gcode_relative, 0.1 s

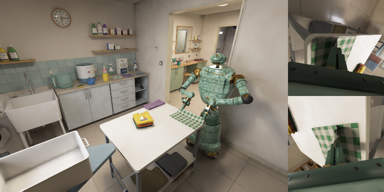R 508 -121 847, 67 -1 -74, -74 -1 -67, 2. L 503 150 850, 68 -1 -73, 73 1 68, 2. Base. Camera 1729 707 1637, -56 -73 -40, -79 62 -2

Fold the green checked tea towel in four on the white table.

T1 G91 G1 X-2.7 Y-0.2 Z-5.2 A0.2 B-0.6 C0.0 S1.8
T2 G91 G1 X-3.0 Y0.1 Z-5.0 A0.0 B-0.5 C0.0 S1.3
